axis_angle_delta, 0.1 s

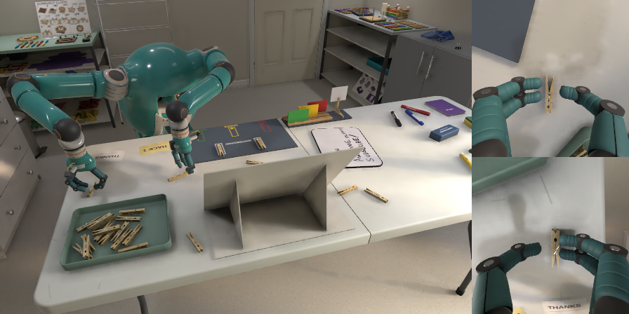R 451 -466 765, 0 1 -100, -56 -83 0, 24, tips 0 -21 130, 12 20 131, -12 20 130. L 542 -150 766, 0 0 -100, 100 0 0, 24, tips 0 22 129, 12 -19 130, -12 -20 130. Base. Camera 1426 -490 1451, -70 44 -57, 55 83 -3

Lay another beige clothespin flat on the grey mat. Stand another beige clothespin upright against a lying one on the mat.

right position: 0.0 -0.4 -0.5; rotation: -1.00 -0.02 -0.07 0.3; thumb: 0.0 0.1 0.0; index: 0.0 0.0 0.0; middle: 0.0 0.0 0.0
left position: 0.0 -0.2 -0.4; rotation: -0.14 0.07 0.99 0.3; gripper: 2.5; thumb: 0.0 0.0 0.0; index: 0.0 0.0 0.0; middle: 0.0 0.0 0.0
